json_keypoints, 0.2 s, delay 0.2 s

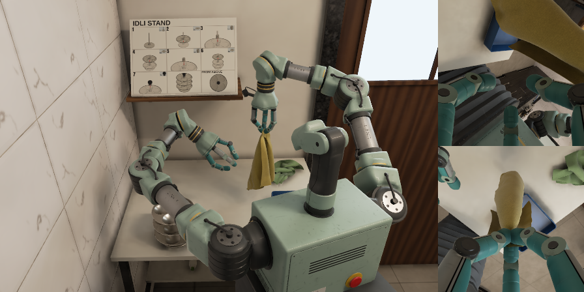R 524 -104 357, 1 -1 -100, -6 -100 0, 0, tips 0 -6 147, 6 2 146, -10 6 147. L 508 27 251, -44 -66 -62, 61 -72 34, 40, tips 0 28 146, 24 -14 147, -24 -14 146. Base. Camera -492 425 959, 81 -28 -51, -34 -94 -2
{"right": {"points": [523.4, -103.4, 476.7, 524.7, -94.0, 356.6, 523.5, -114.0, 356.7], "thumb": [0.0, -6.4, 147.2], "index": [5.8, 2.4, 146.3], "middle": [-9.8, 5.7, 147.4]}, "left": {"points": [560.6, 105.4, 324.5, 526.4, 5.1, 260.8, 490.1, 48.2, 240.6], "thumb": [0.0, 28.0, 146.3], "index": [24.2, -14.1, 146.5], "middle": [-24.2, -13.9, 146.4]}, "base": [0.0, 0.0, 0.000]}

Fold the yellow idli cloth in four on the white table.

{"right": {"points": [521.9, -100.0, 476.6, 521.1, -87.8, 356.5, 524.3, -113.0, 356.6], "thumb": [0.0, 8.8, 138.3], "index": [-10.6, -6.4, 134.9], "middle": [9.5, -5.8, 135.3]}, "left": {"points": [573.1, 104.0, 291.5, 538.2, -0.2, 234.6, 503.3, 42.4, 210.0], "thumb": [0.0, 28.2, 147.1], "index": [23.7, -13.9, 146.5], "middle": [-24.4, -14.1, 146.5]}, "base": [-0.1, -0.1, 0.000]}
